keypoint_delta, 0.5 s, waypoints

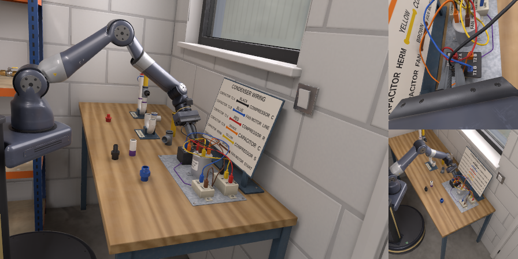R 53 423 1232, 43 76 -49, -76 1 -65, 11. Base. Camera 517, 4 30 95, 99 -12 0

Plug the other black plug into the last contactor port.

R500506500491501493507501507 B500500500
